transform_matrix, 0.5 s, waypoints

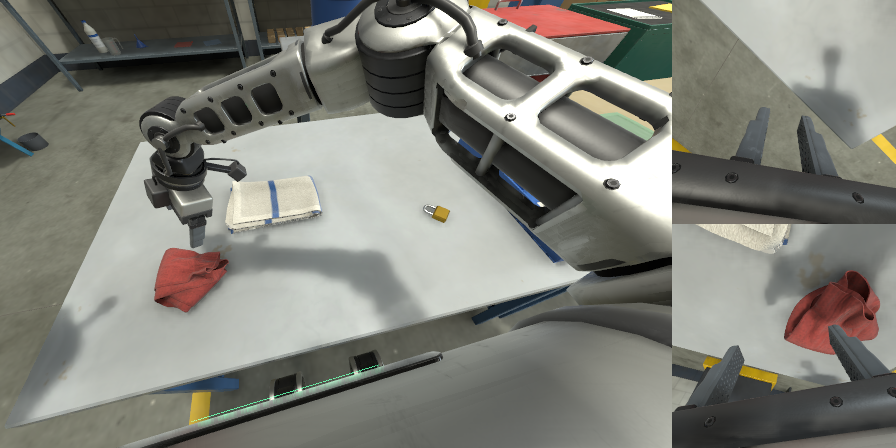R 435 206 103, 4 43 -90, -87 -43 -24, 90. L 351 454 149, 18 17 -97, -86 -45 -24, 31. Base. Head -14 54. Camera 111 -18 454, 57 -14 -81, -24 -97 0
right matrix: 0.491 -0.870 0.037 0.435 -0.793 -0.429 0.432 0.206 -0.360 -0.242 -0.901 0.103; gripper: 0.090
left matrix: 0.474 -0.862 0.180 0.351 -0.878 -0.448 0.166 0.454 -0.062 -0.237 -0.970 0.149; gripper: 0.031
base: 0.000 0.000 0.000
head: -0.245 0.942

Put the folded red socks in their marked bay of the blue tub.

right matrix: 0.157 -0.986 0.047 0.399 -0.893 -0.122 0.433 0.228 -0.422 -0.110 -0.900 0.100; gripper: 0.102
left matrix: 0.474 -0.862 0.180 0.351 -0.879 -0.448 0.165 0.454 -0.062 -0.236 -0.970 0.149
